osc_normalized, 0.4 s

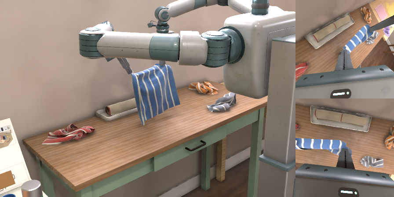R 656 -32 1150, 5 0 -100, -1 -100 0, 2. L 663 184 1152, 5 -52 -85, -48 -76 44, 2. Base. Camera -718 1181 1622, 73 -59 -34, -64 -77 -4

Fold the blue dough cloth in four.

[0.126, -0.195, 0.287, -0.006, -0.036, -0.011, 0.97, 0.102, -0.199, 0.283, 0.027, -0.042, -0.011, 0.97, 0.000, 0.000, 0.000]
